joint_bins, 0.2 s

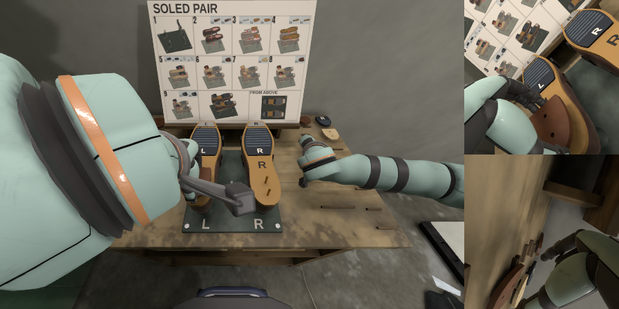R joints 77 68 -70 122 47 -112 72, 594 -283 39, 37 -76 -54, 92 39 7, 48, tips 13 -2 106, 13 80 106, 5 37 61. L joints 137 58 -78 141 128 -112 154, 377 66 184, 0 1 -100, -100 -9 0, 55, tips 13 -6 104, 18 -73 105, 3 -75 105. Torso joints 124. Base. Head 0 33. Camera 236 0 421, 65 0 -76, 0 -100 0

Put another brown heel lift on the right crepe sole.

127 122 136 120 148 110 144 120 128 137 129 128 118 129 128 127 125 128 126 126 129 126 127 131 128 128 128 128 128 128 128 128 128 128 128 128 128 128 128 128
